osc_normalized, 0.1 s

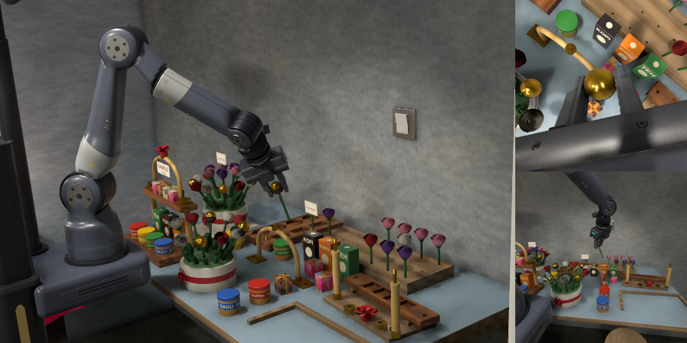R 471 -228 1081, 54 21 -82, 72 -62 31, 30. Base. Camera -514 -1550 1557, 56 79 -25, 81 -59 -7

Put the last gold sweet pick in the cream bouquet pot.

[-0.088, 0.081, 0.009, -0.030, 0.016, 0.102, 0.53, 0.000, 0.000, 0.000]
